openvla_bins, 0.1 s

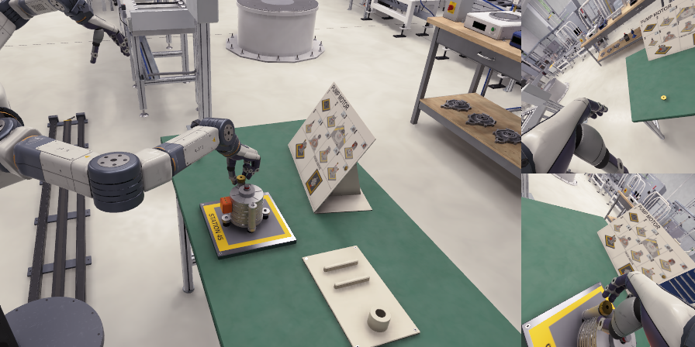R -58 10 1262, -4 83 56, 67 -39 63, 33, tips 15 23 125, 24 71 125, 6 71 126, -10 41 65, -21 39 59. L -487 -381 1396, -4 83 56, -71 37 -60, 96, tips 15 12 123, 21 -106 124, 4 -106 125, -13 -107 122, -28 -104 102. Camera 1714, 4 -83 -56

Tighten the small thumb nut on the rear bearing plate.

128 128 128 129 104 112 87 128 128 128 128 128 128 128 128 128 128 128 128 128 128 128 128 128 128 128 128 128 255 128 128 128 128 128 128 128 128 128 128 128 128 128 128 128
